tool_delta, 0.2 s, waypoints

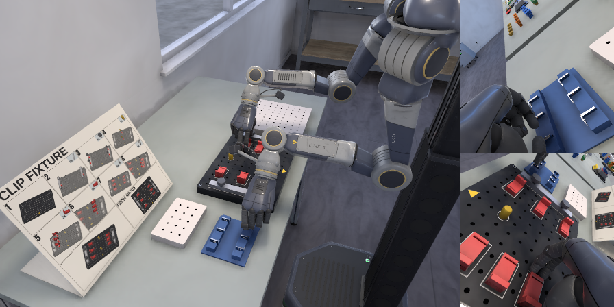R 66 690 1004, 0 100 0, -35 0 -94, 44, tips 15 16 124, 24 76 125, 6 76 125, -11 43 56, -22 42 51. L 60 693 622, -4 99 -11, 35 12 93, 3, tips 18 -33 106, 18 -60 107, 6 -43 74, -10 -40 66, -21 -39 60. Base. Camera 709, 1 59 81, 100 -1 0

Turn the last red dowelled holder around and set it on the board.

R499500500499501500505t500498500i500503500m500503500r501499500l500500500 L501501499500500500501t500500500i500500500m500500500r500500500l500500500 B500500500
